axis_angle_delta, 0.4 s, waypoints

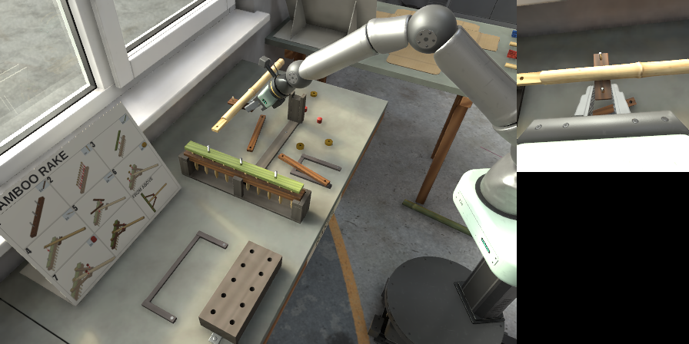R 677 -422 100, 58 -38 -72, -55 -83 0, 28. Camera 743 625 878, -6 -69 -72, -100 8 0

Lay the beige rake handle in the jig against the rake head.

position: -4.7 13.1 4.7; rotation: 0.00 0.02 1.00 0.3; gripper: 0.0
